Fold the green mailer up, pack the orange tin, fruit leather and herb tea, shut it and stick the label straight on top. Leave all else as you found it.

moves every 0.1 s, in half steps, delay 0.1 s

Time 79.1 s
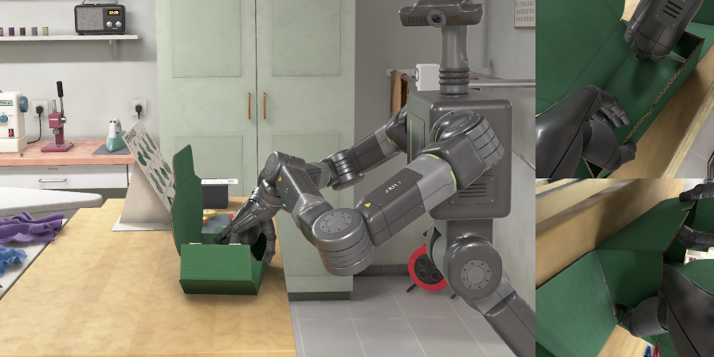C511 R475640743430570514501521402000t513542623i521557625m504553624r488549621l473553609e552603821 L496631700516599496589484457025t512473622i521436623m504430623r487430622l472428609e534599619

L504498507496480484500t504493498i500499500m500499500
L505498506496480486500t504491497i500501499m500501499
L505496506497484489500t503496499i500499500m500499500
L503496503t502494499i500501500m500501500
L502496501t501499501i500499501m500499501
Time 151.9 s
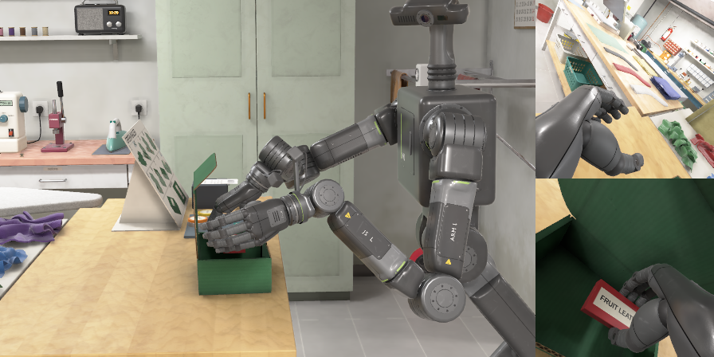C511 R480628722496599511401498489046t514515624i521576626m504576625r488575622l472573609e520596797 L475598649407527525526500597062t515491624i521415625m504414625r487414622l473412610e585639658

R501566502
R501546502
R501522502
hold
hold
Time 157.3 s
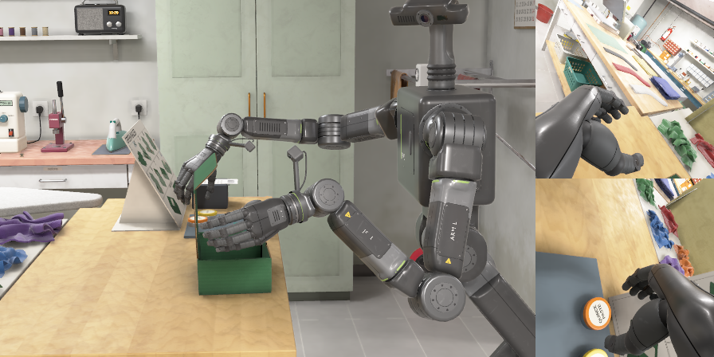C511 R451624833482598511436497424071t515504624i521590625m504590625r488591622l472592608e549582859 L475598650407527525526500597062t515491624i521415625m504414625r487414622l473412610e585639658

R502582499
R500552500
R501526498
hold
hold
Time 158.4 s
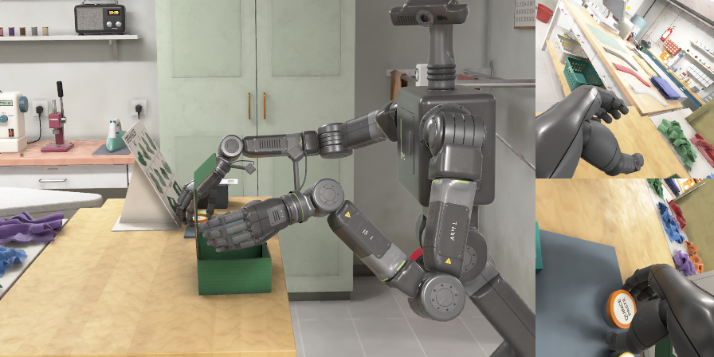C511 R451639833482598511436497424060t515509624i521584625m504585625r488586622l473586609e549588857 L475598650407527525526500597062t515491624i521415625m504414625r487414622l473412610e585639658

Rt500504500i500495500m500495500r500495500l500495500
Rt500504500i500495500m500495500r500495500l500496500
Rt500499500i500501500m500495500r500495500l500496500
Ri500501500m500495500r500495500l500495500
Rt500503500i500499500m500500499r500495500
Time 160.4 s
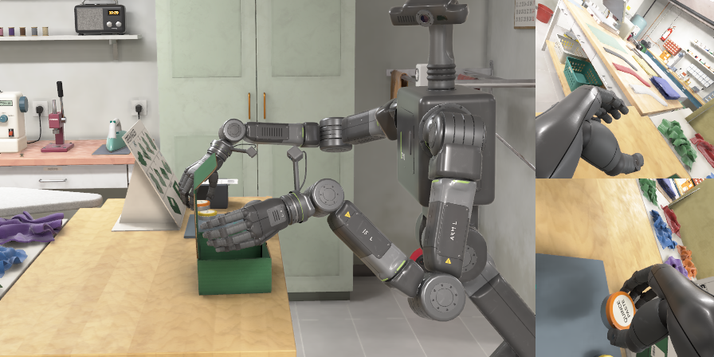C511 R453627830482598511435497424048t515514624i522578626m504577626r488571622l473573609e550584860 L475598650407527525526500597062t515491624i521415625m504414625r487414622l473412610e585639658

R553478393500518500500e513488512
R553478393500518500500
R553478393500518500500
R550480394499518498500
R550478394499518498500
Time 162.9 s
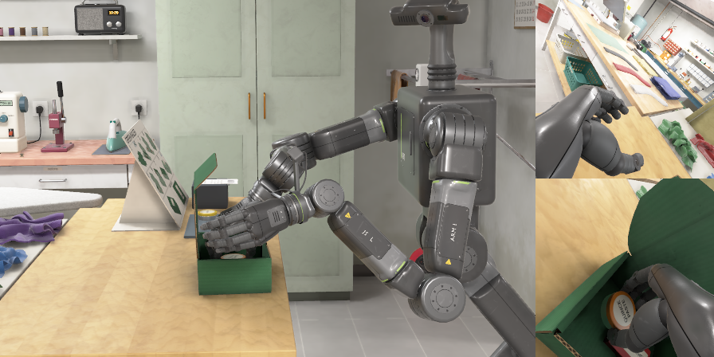C511 R481632700492598520404498471048t515514624i521578626m504577626r488571622l473573609e517584777 L475598649407527525526500597062t515491624i521415625m504414625r487414622l473412610e585639658

R501544502
R501520502
hold
R501498502
hold
R501498502500502500500
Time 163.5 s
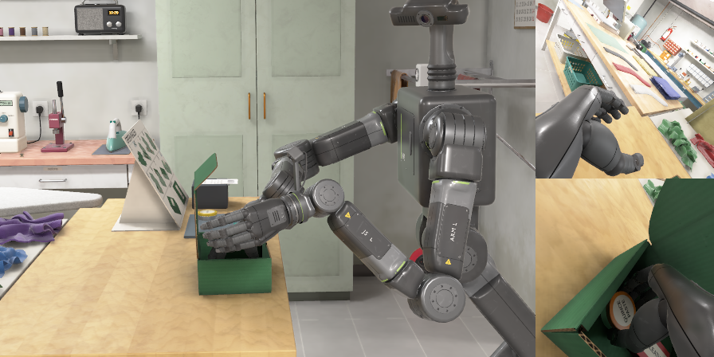C511 R481641700492598519404497471048t515514624i521578626m504577625r488571622l473573609e519589778 L475598649407527525526500597062t515491624i521415625m504414625r487414622l473412610e585639658

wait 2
Rt500506500i500496500m500498500
Rt501500500i500500501m500499500
Rt500499500i500501500m500501500r500501500l500501500
Rt500499500i500502500m500502500r500502500l500502500
Rt500498500i500502500m500503500r500503500l500503500
Rt500498500i500503500m500503500r500504500l500504500
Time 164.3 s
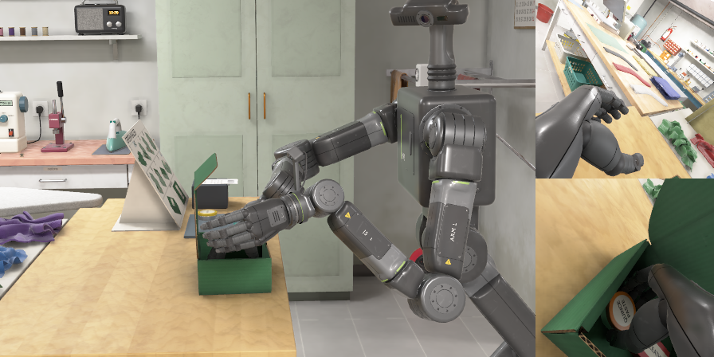C511 R481641700492598519404497471052t515512625i521580626m504578626r488573622l473574609e519589777 L475598649407527525526500597062t515491624i521415625m504414625r487414622l473412610e585639658

Rt500494500i500506500m500508500r500512500l500510500
Rt500496500r500513500l500513500
hold
hold
R501480502
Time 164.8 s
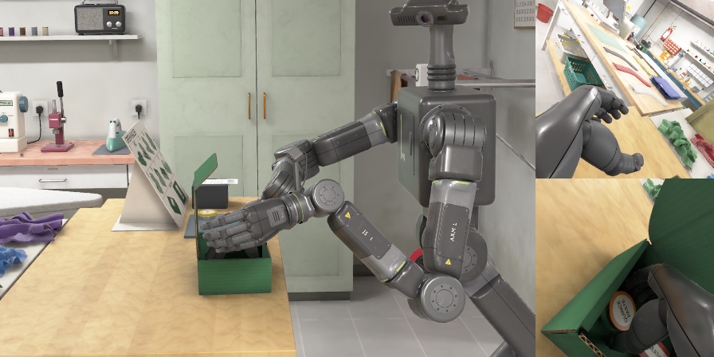C511 R481641700492598519404498471064t515507625i521586626m504586626r488587622l472589609e519589777 L475598649407527525526500597062t515491624i521415625m504414625r487414622l473412610e585639658

R503450503
R503420509500498500500i500501500m500501500r500501500l500501500e485458510
R505406518e477432520
R505416539500492500500t500499500i500502500m500501500r500502500l500501500e477436543
R505440566500482500500r500501500e483460578
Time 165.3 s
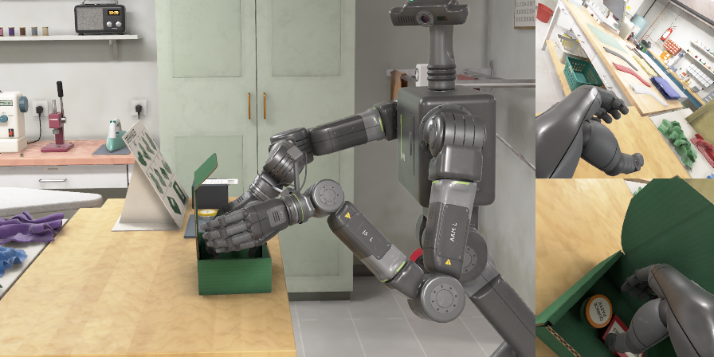C511 R482625703491598519405497470065t515507625i521587626m504587626r488588622l472589609e516581780 L475598649407527525526500597062t515491624i521415625m504414625r487414622l473412610e585639658

R504468591499474498500t500498500m500502500r500502500l500502499e492484610
R502482607499468498500r500501500
R500492613499464496500t500498500i500502500m500502500r500502500l500502499
R502494613499464496500l500501500
R502494613497464497500t500498500m500502500l500502500
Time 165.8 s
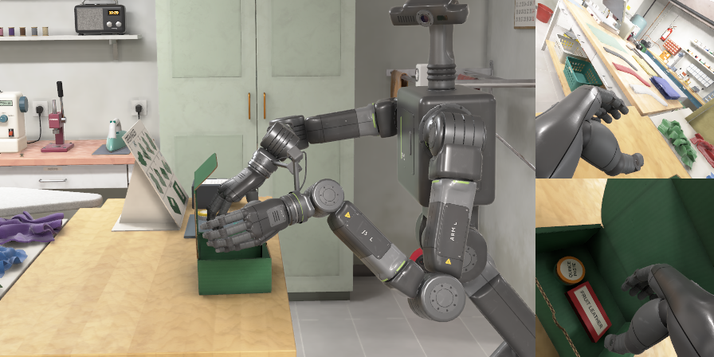C511 R481618727488598516416499446069t515505625i522589626m504589626r488590622l472591608e515576808 L475598649407527525526500597062t515491624i521415625m504414625r487414622l473412610e585639658

R502494613497464497500m500501500r500501500e551488630
R501494615499466498500t500498500i499502500m500502500r500502500e560482622
R502492611499466498500
R503494609499464498500t500498500l500503499
R507498604499464498500
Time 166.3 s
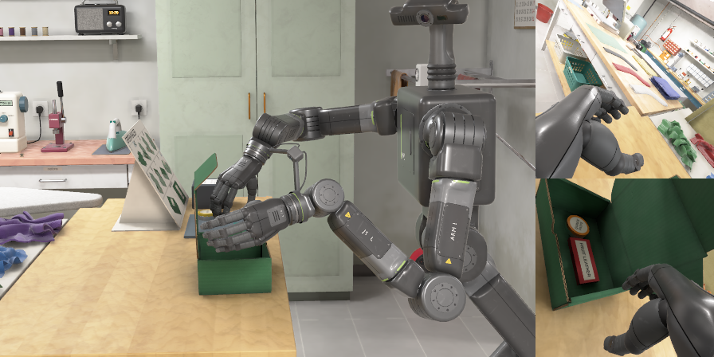C511 R481617756486599510437499422074t515502625i521591626m504592626r488592622l473591608e528573841 L475598649407527525526500597062t515491624i521415625m504414625r487414622l473412610e585638658

R510500599499464496500
R514502594499462496500
R517502589499462498500
R523506584499462498500
R524506582499462498500
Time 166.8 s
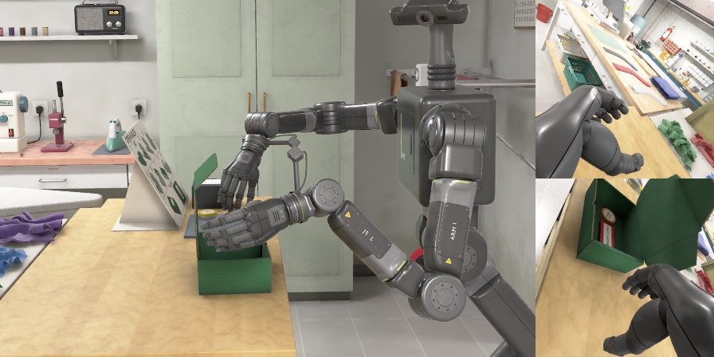C511 R485617781486599504465499406075t515501625i521591626m504592626r488592622l473594607e546571860 L475598650407527525526500597062t515491624i521415625m504414625r487414622l473412610e585638658

R527508579499460498500
R525506578499460498500
R525506578499460496500
R513512581499468498500
R496524584499478498500e516496509
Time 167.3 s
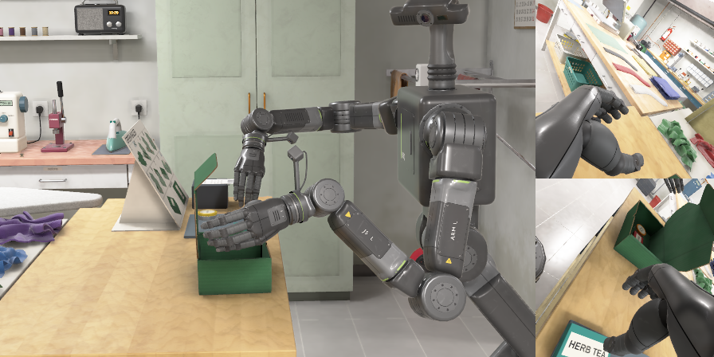C511 R491620802489599498499497400075t515501625i521591626m504592626r488592622l473594607e557572867 L475598650407527525526500597062t515491624i521415625m504414625r487414622l473412610e585638658

R488526567501488498500e505496504
R492512535
hold
R501498498
hold
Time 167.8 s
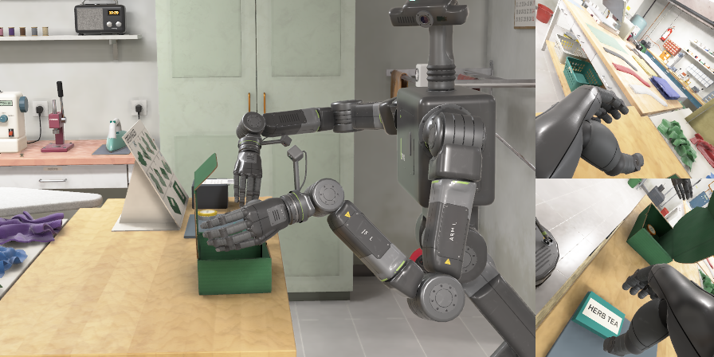C511 R489624813490599496507497400075t515501625i521592626m504592626r488592622l473594607e559571868 L475598650407527525526500597062t515491624i521415625m504414625r487414622l473412610e584639658

R501506498
R501542498
R501576496
R501576496
R501552496
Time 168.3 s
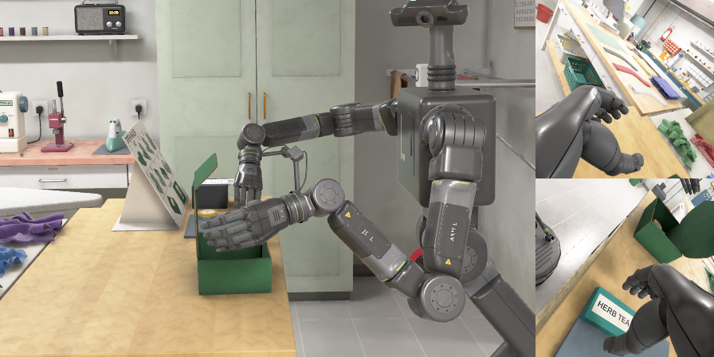C511 R489634813490599497507497400075t515501625i521592626m504592626r488592622l473594607e559574867 L475598650407527525526500597062t515491624i521415625m504414625r487414622l473412610e585639658

R501524498
hold
hold
Rt500502500m500497500r500498500l500498501
Rt500504500i500498500m500495500r500496500l500496502
Rr500496500
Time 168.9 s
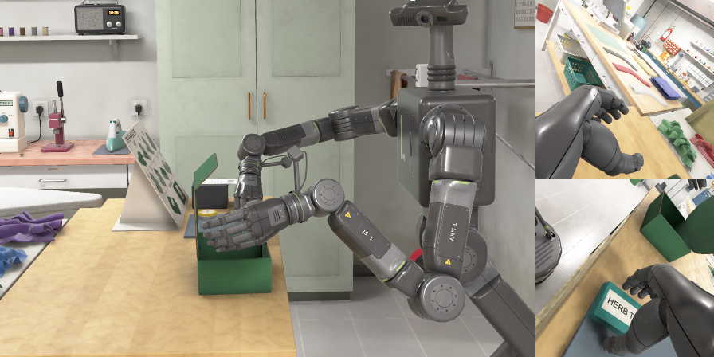C511 R489639812490599497507497400075t515502625i521592626m504591626r488592622l473594607e558576866 L475598650407527525526500597062t515491624i521415625m504414625r487414622l473412610e585639658

Rt500504500m500495500r500496500l500496501
Rt500504500i500498500m500495500r500496500l500494501
Rt500504500m500495500r500495500
Rt500504500m500495500r500495500l500495500
Rt500504500i500498500m500495500r500495500l500497500
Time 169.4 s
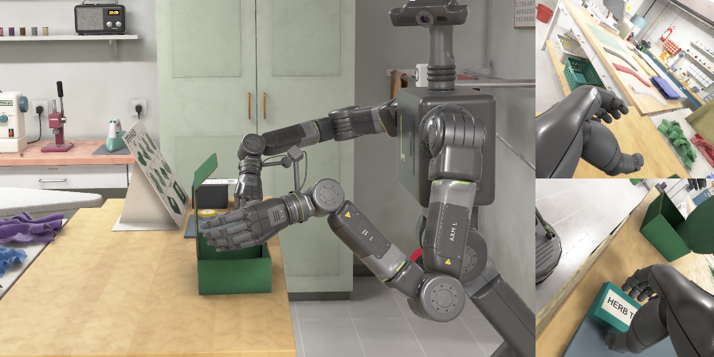C511 R489639812490599497507497400063t515508625i521589626m504583626r488585622l473585610e558576866 L475598650407527525526500597062t515491624i521415625m504414625r487414622l473412610e585639658

Rt500504500m500495500r500495500l500497500
Rt500504500m500494500r500495500l500496500
Rt500499500i501498500m500499500r500495500
Rr500495500l500497500
Ri500498499r500495500l500497500
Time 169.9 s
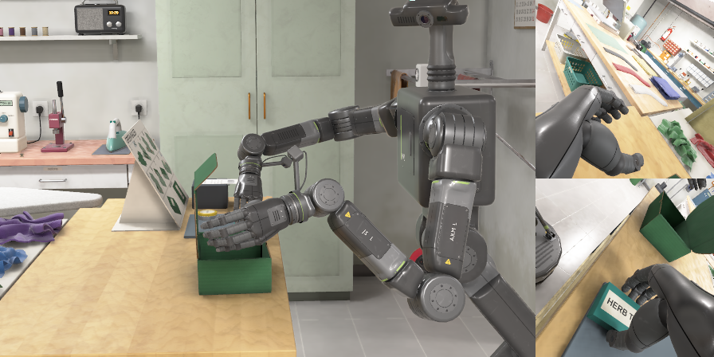C511 R489639812490599497507497400056t515511625i521587626m504578626r488578622l473579610e558576866 L475598650407527525526500597062t515491624i521415625m504414625r487414622l473412610e585639658

Ri500498500r500500499l500496500
Ri500497500
Ri500495500r500501500l500496500
Rl500496500
Ri500496500l500496500
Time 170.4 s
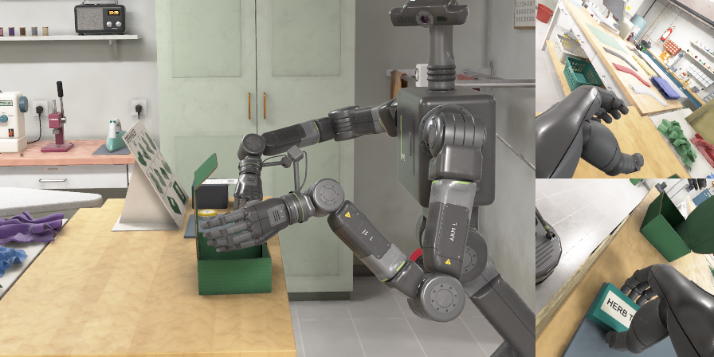C511 R489639812490599497507497400056t515509625i521582626m504578626r488577621l473575609e558576866 L475598650407527525526500597062t515491624i521415625m504414625r487414622l473412610e585639658

Ri500495500l500496500
Ri500495500l500495500
Ri500494500l500495500
Rt500504500i500499500m500498500l500504500
Rt500509499i500498499m500497499r500499500
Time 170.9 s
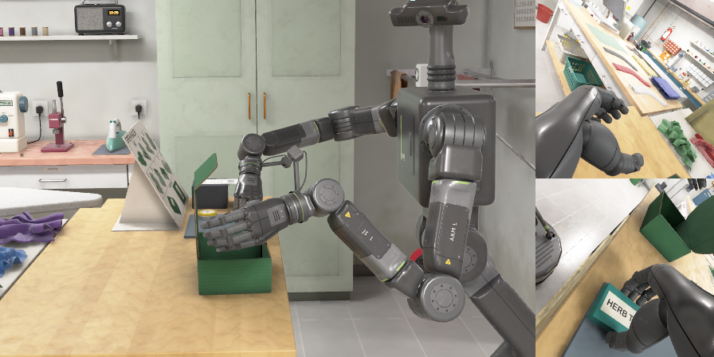C511 R489639812490599497507497400053t515509625i521576626m504578626r488577622l473567610e558576866 L475598650407527525526500597062t515491624i521415625m504414625r487414622l473412610e585639658

hold
Rt500509499i500495499m500497499l500501500
R502486499r500498499
R504468495t500507500
R505444489
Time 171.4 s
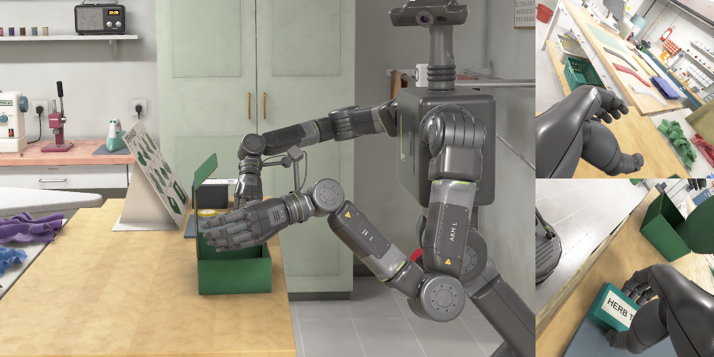C511 R490638812490599497507497400050t515511624i521576625m504576625r488576622l473573610e558576867 L475598650407527525526500597062t515491624i521415625m504414625r487414622l473412610e585639658

R507432483
R506448487
hold
hold
hold
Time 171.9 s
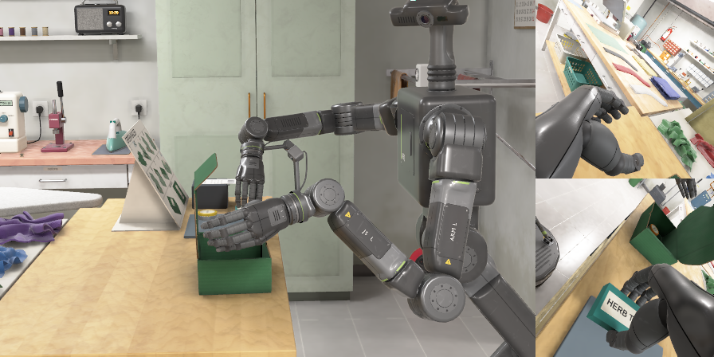C511 R491627810490599497507497400050t515511624i521576625m504576625r488576621l473572610e560573868 L475598650407527525526500597062t515491624i521415625m504414625r487414622l473412610e585639658

hold
R494492477500516500500
R489486459500532500500
R486482450500538500500
R485482452500538500500
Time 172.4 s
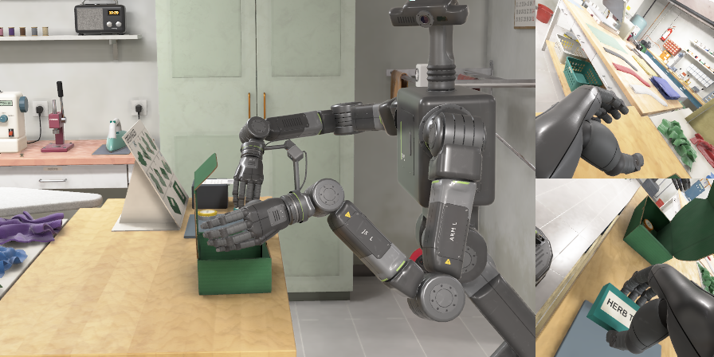C511 R489626807490599498496497400050t515511624i521576625m504576625r488576621l473572610e559573868 L475598650407527525526500597062t515491624i521415625m504414625r487414622l473412610e585639658

R485482452500538500500e490486497
R486484450500538500500e485488494
R486484450499538502500
R486484450499538502500
R485482452500538500500
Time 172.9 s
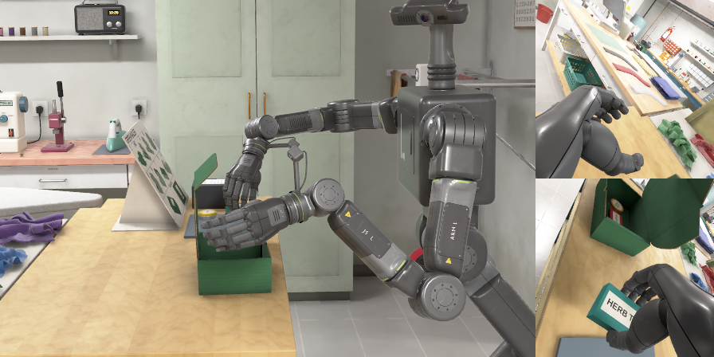C511 R486622794489599502463498407050t515511624i521576625m504576625r488576621l473572610e556571866 L475598650407527525526500597062t515491624i521415625m504414625r487414622l473412610e585638658

R486482450500538500500
R486484448500540500500
R488486442500540500500
R488488434498538499500
R489488426500538500500
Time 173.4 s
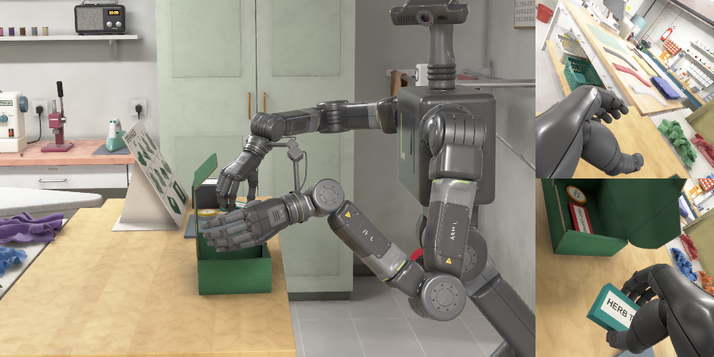C511 R482618781491599506433498426050t515511624i521576625m504576625r488576621l473572610e547571860 L475598650407527525526500597062t515491624i521415625m504414625r487414622l473412610e585638658

R492490414500538500500e428506435
R495494405500538500500e423508421
R497496397500536500500e422508406
R497498391500536500500e424510392
R498498389499538502500e430508379
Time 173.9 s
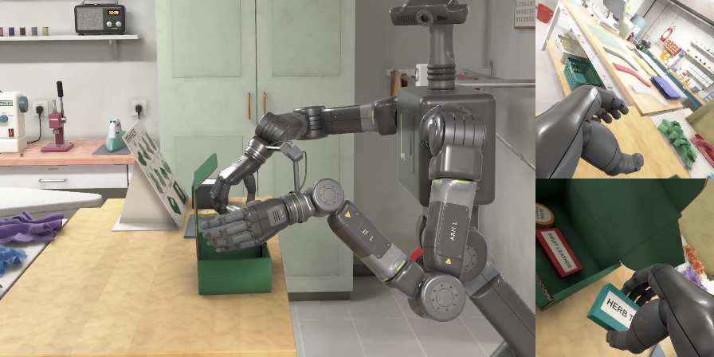C511 R480617759493599508413498452050t515511624i521576625m504576625r488576621l473572610e529573842 L475598649407527525526500597062t515491624i521415625m504414625r487414622l473412610e585639658

R500498389499538502500e440506372
R500498389500536500500
R498504393500534500500
R499528412500524500500
R500556435500514500500
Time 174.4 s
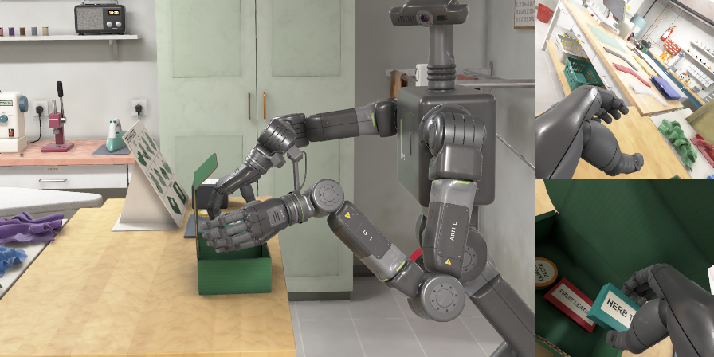C511 R479617730496599510402498482050t515511624i521576625m504576625r488576621l473572610e515575809 L475598649407527525526500597062t515491624i521415625m504414625r487414622l473412610e585639658

R499574468e503534461
R500576492
R499560502
R501540502r500500501
R502518501499500502500
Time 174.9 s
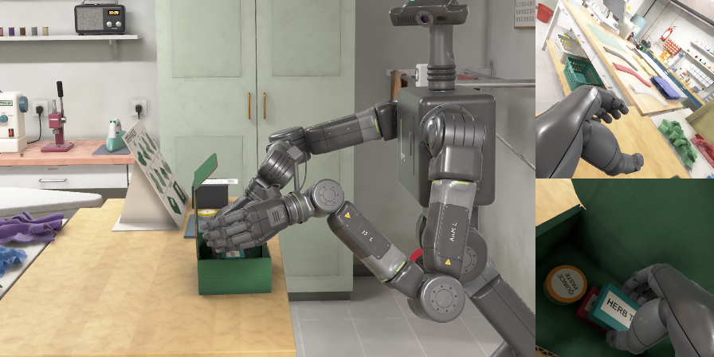C511 R479634721497599510401498489050t515511624i521576625m504576625r488576621l473572610e515584798 L475598649407527525526500597062t515491624i521415625m504414625r487414622l473412610e585639658

hold
hold
Rt501508500i499496500r500498499
hold
R501498502
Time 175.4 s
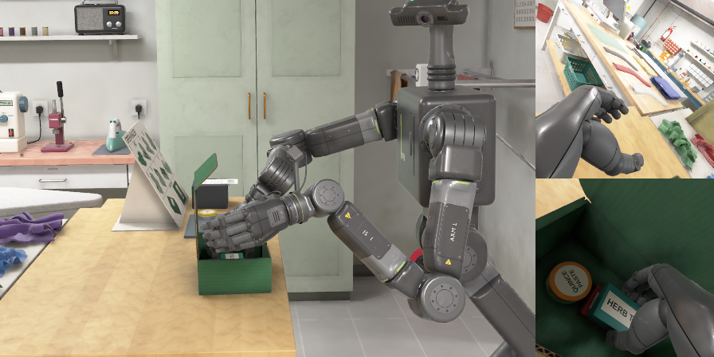C511 R479637721496599510401497489050t515511624i521576625m504576625r488576622l473572610e516585798 L475598649407527525526500597062t515491624i521415625m504414625r487414622l473412610e585639658

hold
R501500504
hold
hold
R501498504
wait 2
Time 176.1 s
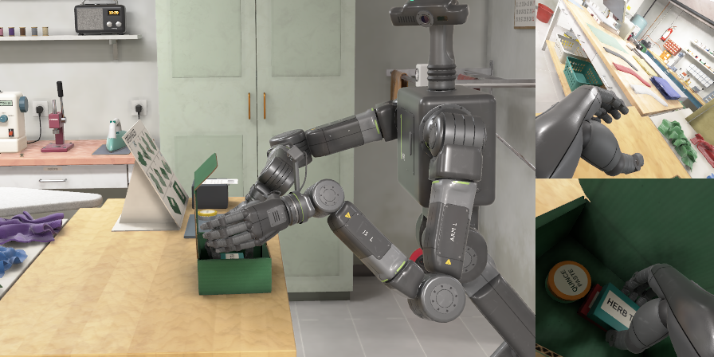C511 R479637721496599510401497489050t516511625i520576626m504576625r487576622l473572610e516585798 L475598649407527525526500597062t515491624i521415625m504414625r487414622l473412610e585639658

Rt500504500i500498500m500499500r500500501
Rt499500500i500499500m500500501r500501500
Rt500499500i500501500m500501500l500501500
Rt500498500i500502500m500502500r500502499l500502500
Rt500498500i500503500m500503499r500503500l500503500
Rt500497500i500503500m500503500r500503500l500504500
Rt500496500i500508500m500507500r500508500l501507500
Rt499498500i500506500l500512500
Rt499501500
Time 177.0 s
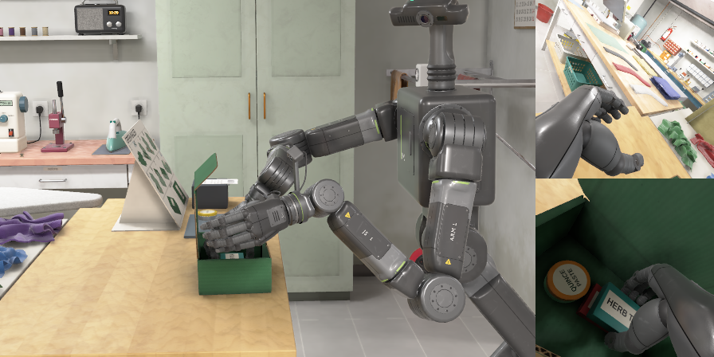C511 R479637721496599510401497489059t516507625i521581626m504581625r487580621l473578610e516585798 L475598649407527525526500597062t515491624i521415625m504414625r487414622l473412610e585639658

Rr500502500
R503480503
R505448506l500501500
R505420512499502502500i500501500m500502500r500501500l500502500e491458510
R507410519499504504500e490452514
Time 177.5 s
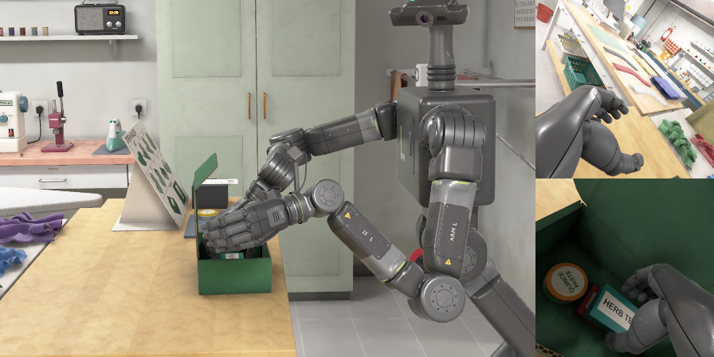C511 R479632721496599510401497489062t515508625i521585626m504585625r487586621l472588610e515583799 L475598649407527525526500597062t515491624i521415625m504414625r487414622l473412610e585639658

R509420528498510512500r500501500
R510444536498518520500
R506460542498524529500l500501500
R506468543499524531500m500499500
R508470542499526531500
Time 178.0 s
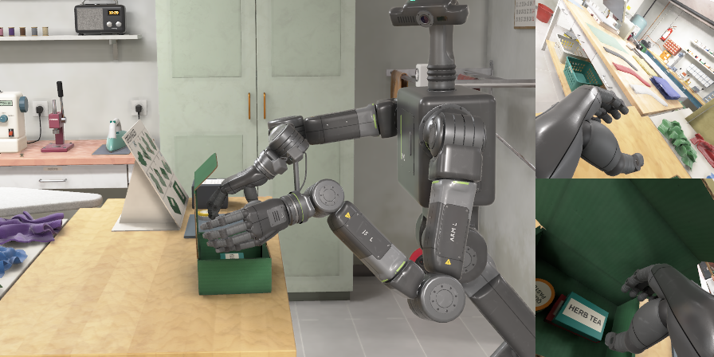C511 R480615728483598510401483501063t515508625i521586626m504587625r487587621l473588610e514576803 L475598649407527525526500597062t515491624i521415625m504414625r487414622l473412610e585639658

R509470540498526529500l500501499
R507472540496524528500t500502500l500499500
R505474539494524527500t500506500i500498500m500499500e498476508
R503476538490522526500t500501500i501500500e496448507
R500476534484520525500t500498500m501500500e495432509
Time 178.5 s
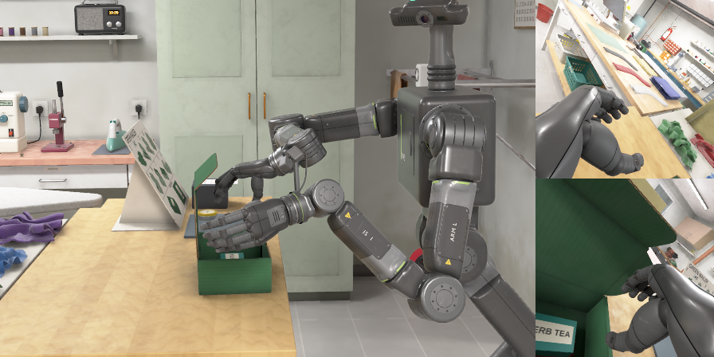C511 R481608739461591512412459523061t515509625i521586626m504586625r487587621l473588609e514574806 L475598649407527525526500597062t515491624i521415625m504414625r487414622l473412610e585639658

R499480531479518521500t500497500i500501500l500501500e498446512
R496484526474516517500e502476521
R495486524470512516500e505500531
R494488521466510515500e507512531
R494490521464510514500
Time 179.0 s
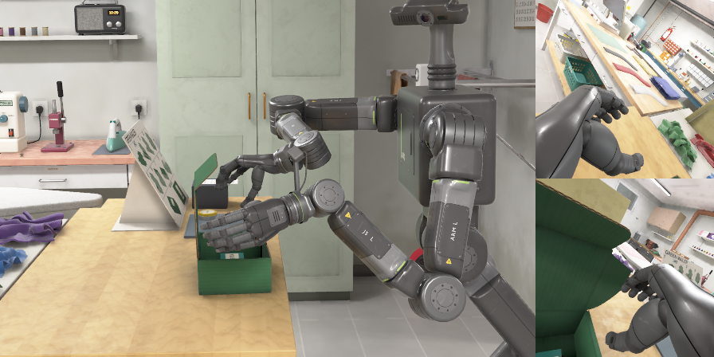C511 R479603746445584502425451545062t515508625i521586626m505586625r487587621l473589609e514564810 L475598649407527525526500597062t515491624i521415625m504414625r487414622l473412610e585638658

R494490519464510516500
R494490519466508517500
R494490519466508515500
R492490519464510514500e512520531
R492490519464510516500e512520524
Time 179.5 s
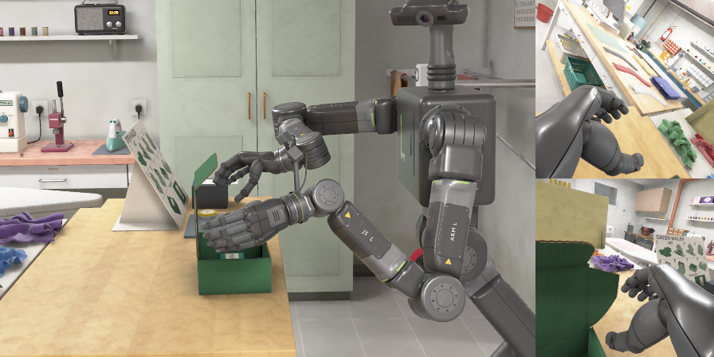C511 R477600749434573482436459565062t515508625i521586626m505586625r487587621l473589609e517570819 L475598649407527525526500597062t515491624i521415625m504414625r487414622l473412610e585639658

R492490519464510516500e513522527
R494492519464508516500e513524525
R494490519464508516500e517532522 L498496522
R495492517466508517500e522556519 L491494560
R493490517466510515500e526570516 L484490589e466504544
